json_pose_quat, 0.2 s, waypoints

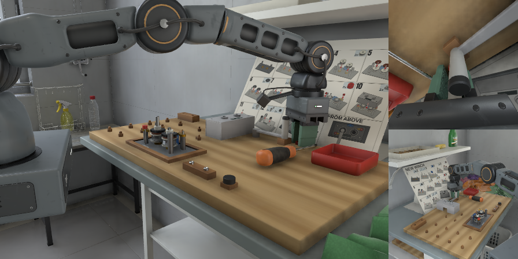R 699 -50 33, 0 0 -100, 18 98 0, 22. Camera 234 -589 219, 33 92 -24, 94 -34 0
{"arm": {"position": [0.699, -0.050, 0.033], "rotation": [0.001, -0.090, -0.996, -0.001], "gripper": 0.022}}

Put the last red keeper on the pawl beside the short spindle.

{"arm": {"position": [0.700, -0.050, 0.031], "gripper": 0.000}}
